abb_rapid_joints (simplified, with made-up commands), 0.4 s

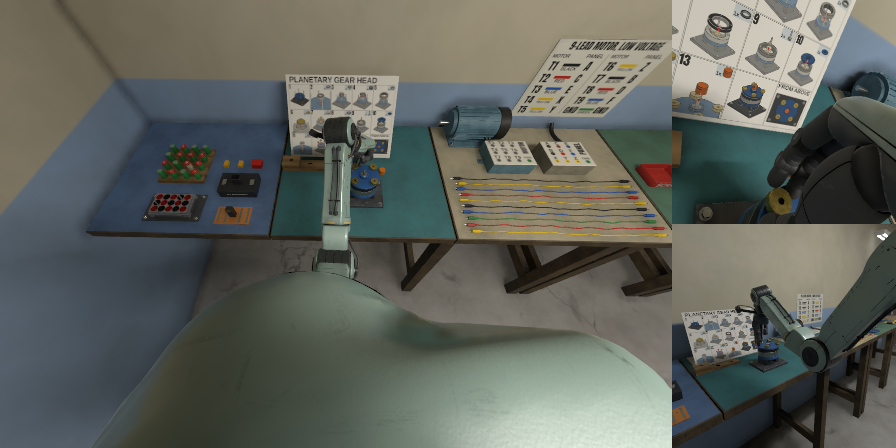R joints 22 30 96 -19 -93 27, 662 -292 1004, 0 0 -100, 56 -83 0, 24, tips 20 34 149, 30 77 150, 8 78 150, -13 48 79. Torso joints 688. Base. Camera 94 -22 1652, 48 -17 -86, -33 -94 0
MoveAbsJ [22.1,29.7,95.6,-19.5,-92.8,26.8], v10, fine, tool0;
g_MoveTo 24.0;
Set_thumb [19.5,34.4,148.7];
Set_index [30.3,77.3,150.3];
Set_middle [8.1,77.7,149.8];
Set_ring [-13.4,48.4,79.2];
Set_torso [687.7];
Set_base [0.0,0.0,0.0];

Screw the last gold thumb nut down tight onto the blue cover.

MoveAbsJ [20.5,29.9,95.1,-20.4,-93.0,28.1], v40, fine, tool0;
g_MoveTo 23.4;
Set_thumb [19.3,35.3,148.1];
Set_index [30.1,76.4,149.9];
Set_middle [7.8,77.3,149.6];
Set_ring [-13.4,48.4,78.7];
Set_base [-0.1,0.0,0.0];
